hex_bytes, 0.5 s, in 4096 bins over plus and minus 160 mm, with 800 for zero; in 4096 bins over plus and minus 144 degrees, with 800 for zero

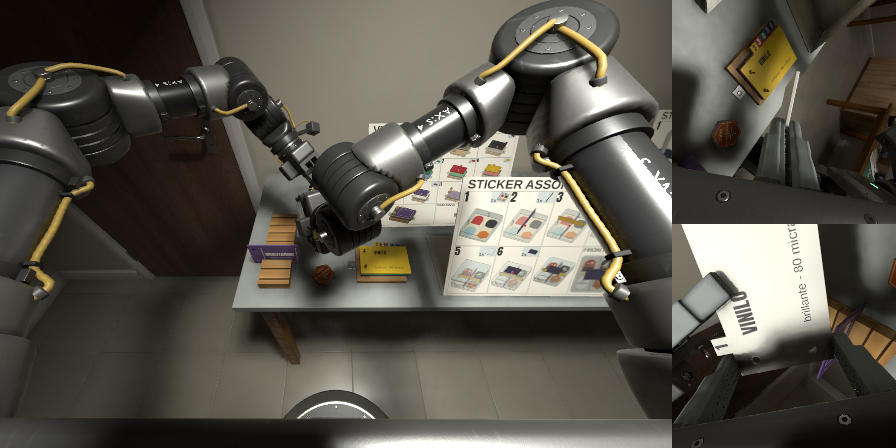R -63 422 367, -39 67 63, 26 74 -62, 84. L -20 404 426, 61 69 -38, 38 -68 -63, 2. Base. Head 0 50. Camera 617, 0 77 64, 100 0 0

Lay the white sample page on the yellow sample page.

8228267FF7E480580E5287FF7FE7AC800800800DFA800800800800800
